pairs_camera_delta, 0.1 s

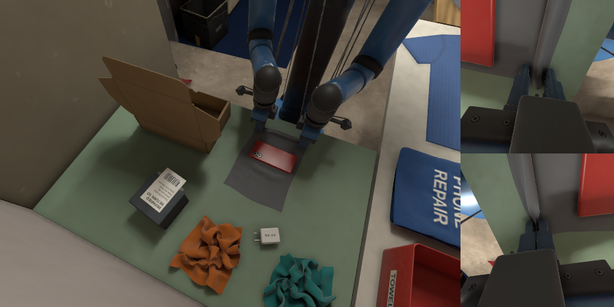R 109 -100 831, 2 47 88, -41 81 -42, 6. L 257 -39 795, 2 47 88, 41 -81 42, 24. Base. Camera 702, -2 -47 -88

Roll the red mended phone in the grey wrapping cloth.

R: position x=-1 y=+3 z=+2 rotation rx=+0.6 ry=+0.0 rz=+0.0 grip=+1 | L: position x=+0 y=+3 z=+2 rotation rx=+0.5 ry=+0.0 rz=+0.0 grip=-10 | base forward=+0 left=+0 turn_left=+0.0
